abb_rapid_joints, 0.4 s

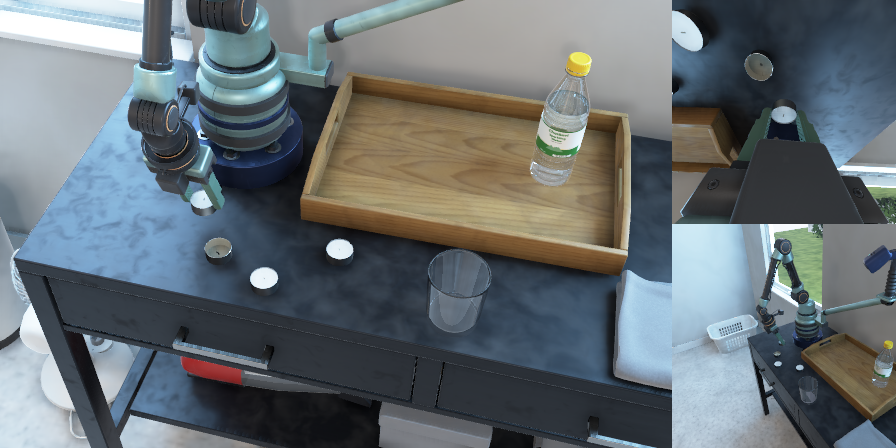R joints 2 11 145 45 0, 171 -7 819, -36 2 -93, -5 -100 0, 37. Camera 946 378 1673, -66 -16 -73, -25 97 1
MoveAbsJ [2.5,11.1,145.4,44.8,0.2], vmax, fine, tool0;
g_MoveTo 36.6;

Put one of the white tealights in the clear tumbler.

MoveAbsJ [-8.5,-8.0,143.6,64.0,0.6], vmax, fine, tool0;
g_MoveTo 30.7;
